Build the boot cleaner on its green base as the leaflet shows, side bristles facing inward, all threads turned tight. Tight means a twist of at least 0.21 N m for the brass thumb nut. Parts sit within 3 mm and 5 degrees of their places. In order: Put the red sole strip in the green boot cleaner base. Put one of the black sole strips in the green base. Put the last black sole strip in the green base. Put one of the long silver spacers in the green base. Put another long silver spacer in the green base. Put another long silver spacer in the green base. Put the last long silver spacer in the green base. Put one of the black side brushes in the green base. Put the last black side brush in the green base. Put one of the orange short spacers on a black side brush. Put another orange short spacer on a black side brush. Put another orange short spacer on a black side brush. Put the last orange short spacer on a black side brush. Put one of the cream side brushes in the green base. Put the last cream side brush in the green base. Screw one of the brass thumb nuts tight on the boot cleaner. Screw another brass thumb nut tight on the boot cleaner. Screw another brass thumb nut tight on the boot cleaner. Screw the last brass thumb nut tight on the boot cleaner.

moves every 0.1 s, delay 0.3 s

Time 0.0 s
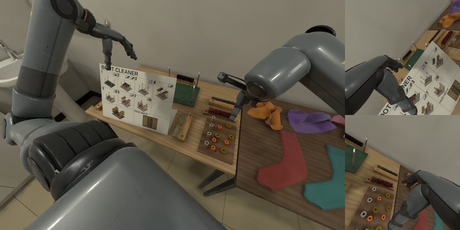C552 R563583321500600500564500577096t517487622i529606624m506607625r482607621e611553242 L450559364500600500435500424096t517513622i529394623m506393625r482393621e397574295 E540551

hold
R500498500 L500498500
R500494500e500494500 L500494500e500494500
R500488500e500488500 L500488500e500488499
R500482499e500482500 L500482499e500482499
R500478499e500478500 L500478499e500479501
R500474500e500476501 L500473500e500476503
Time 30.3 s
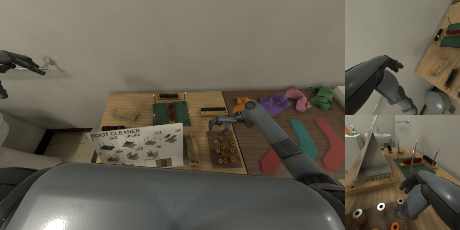C561 R568666315471585456416500554049t517514624i526579625m506579625r487540567e609601242 L380570319478597507463498407096t517513622i529394623m506393625r487460567e381576224 E504560

L511529520504522516500e505511502
L514529520504524518500e505511502
L517528521505525519500e505512502
L522528521506527520500e506513502
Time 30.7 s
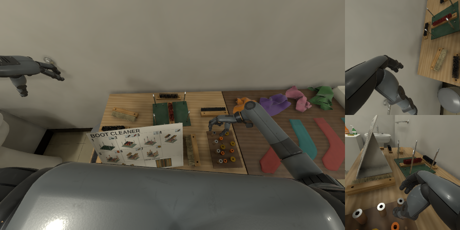C561 R568666315472585456416500554049t517514624i526579625m506579625r487540567e609601242 L382582328461590520439492421096t517513622i529394623m506393625r487460567e382579225 E504560

L527528522508529521500e507513502
L531526523510530522500e508513503
L536523525512531525500e507512503
L540518526514532528500e506511505
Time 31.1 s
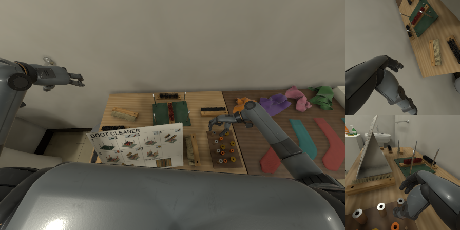C561 R568666315471585456416500554049t517514624i526579625m506579625r487540567e609601242 L390593338450574544419476447096t517513622i529394623m506393625r487460567e384584226 E504560

L544513526516532530500e505509506
L544506524518529531500e502505507
L541501521519525530500
L536498517518520529500e497499510
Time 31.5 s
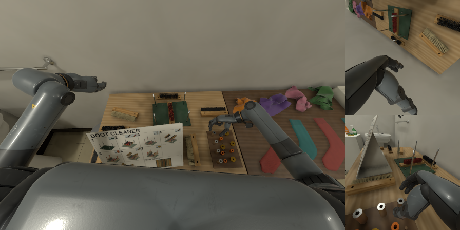C561 R568666315472585456416500554049t517514624i526579625m506579625r487540567e609601242 L405601350455543578416450479096t517513622i529394623m506393625r487460567e387589228 E504560

L531498513516516527500e496496512
L526498510514512525500e495494513
L523499508513509523500e494492515
L520500507512506522500e494491517
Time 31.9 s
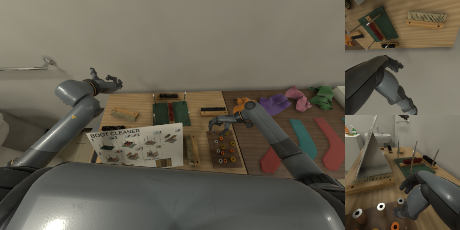C561 R567666315471585456416500554049t517514624i526579625m506579625r487540567e609601242 L423600360474504597440421487096t517513622i529394623m506393625r487460567e387590232 E504560

L518501505512505521500e494490517
L517501503513505520500e494489517
L518502500514505520500e494489517
L520502496514507520500e494487516
